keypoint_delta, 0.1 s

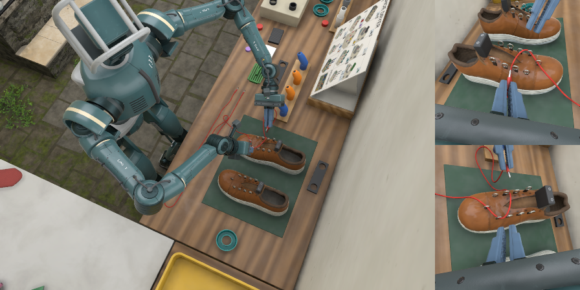R 93 1273 577, 57 78 25, 81 -49 -32, 8. L 178 1288 696, -2 60 -80, -88 37 30, 5. Base. Camera 1392, -2 90 43, 100 2 0

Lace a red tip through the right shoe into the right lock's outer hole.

R512503542517498473521485478 L498504495500499501493503504 B500500500
